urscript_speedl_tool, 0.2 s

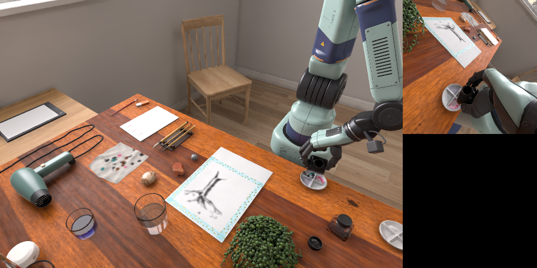R 341 535 488, 3 100 -2, -91 3 42, 41, tips 15 18 124, 24 74 125, 7 74 125, -10 42 56, -22 42 51. Camera 601, -2 64 77, 100 3 0

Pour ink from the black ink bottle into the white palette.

speedl(in_tool([-0.003, -0.002, 0.001, 0.00, 0.00, 0.00]), a=5)
rq_move(186)
set_thumb([0.000, 0.000, 0.000])
set_index([0.000, 0.000, 0.000])
set_middle([0.000, 0.000, 0.000])
set_ring([0.000, 0.000, 0.000])
set_little([0.000, 0.000, 0.000])
